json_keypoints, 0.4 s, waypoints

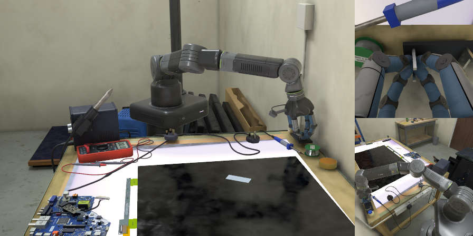R 703 9 41, 18 18 -97, -1 98 18, 3, tips 0 -10 143, 9 1 143, 1 9 143, -8 -2 143. Camera 1369 -1386 617, -64 70 -32, 74 67 -3
{"arm": {"points": [680.8, -12.5, 156.6, 703.1, -2.3, 38.6, 702.7, 20.7, 42.8], "thumb": [0.0, -10.0, 143.4], "index": [8.7, 1.4, 143.3], "middle": [0.8, 9.4, 143.0], "ring": [-8.5, -2.1, 143.0]}}

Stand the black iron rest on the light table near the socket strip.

{"arm": {"points": [663.8, -29.8, 209.2, 685.9, -17.7, 91.5, 685.6, 2.0, 95.2], "thumb": [0.0, 6.2, 132.8], "index": [-16.4, -1.5, 125.2], "middle": [0.0, -15.3, 125.3], "ring": [15.5, 3.9, 126.0]}}
